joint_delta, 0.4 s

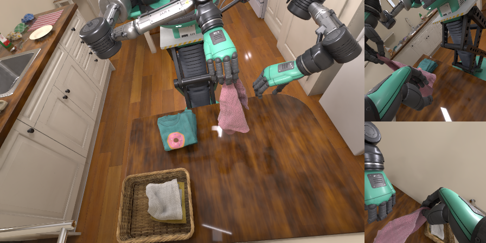R joints 89 14 -82 106 39 -89 85, 469 106 1173, 24 10 -96, 97 8 25, 0, tips 15 48 121, 22 56 126, 3 55 125, -13 48 122, -28 51 109. L joints 51 50 -41 82 107 -100 -83, 444 240 1054, -4 -10 -99, 35 93 -11, 30, tips 15 -25 124, 21 -69 125, 4 -69 125, -12 -69 121, -28 -71 109. Torso joints 374. Base. Camera 853 16 1556, -56 -13 -82, 7 98 -20

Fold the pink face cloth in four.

Rt506526484i497479490m502489495r500500500l500501500 L500500500499500500499510t500505500i500495500m500495500r500495500l500495500
